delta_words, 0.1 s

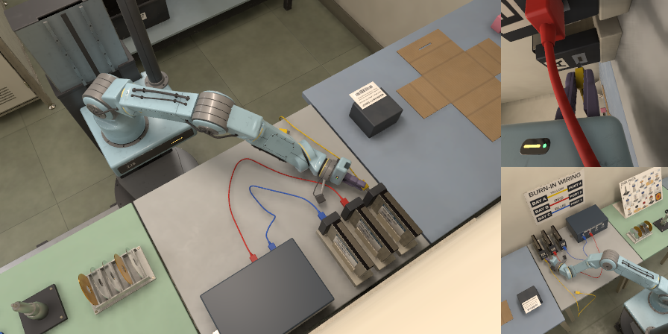R 290 1068 471, 86 5 -51, -4 100 5, 11. Base. Camera 1981, -3 89 45, 100 3 0

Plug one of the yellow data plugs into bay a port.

R right 3 down 1 near 7 close 11 B500500500
